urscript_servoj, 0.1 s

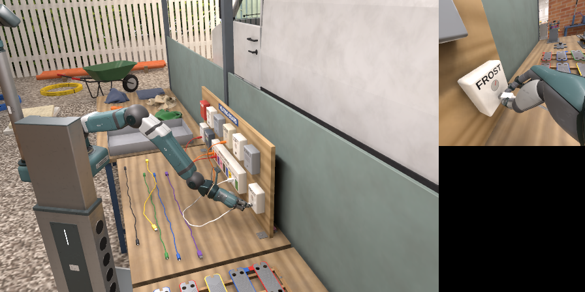R joints 97 68 76 -27 65, 7 -771 127, 48 -65 -59, -80 -60 1, 2, tips 18 35 124, 23 60 126, 7 45 64. Torso joints 707. Base. Camera -1256 -965 964, 89 21 -40, 21 -98 -4
servoj([1.6865, 1.1861, 1.3330, -0.4643, 1.1418])
rq_move(249)
set_thumb([0.018, 0.035, 0.124])
set_index([0.023, 0.060, 0.126])
set_middle([0.007, 0.045, 0.064])
set_torso([0.707])
set_base([0.000, 0.000, 0.0000])

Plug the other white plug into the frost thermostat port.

servoj([1.6825, 1.1947, 1.3184, -0.4624, 1.1431])
rq_move(255)
set_thumb([0.018, 0.056, 0.116])
set_index([0.020, 0.035, 0.115])
set_middle([0.007, 0.045, 0.063])
set_base([0.000, 0.000, 0.0002])
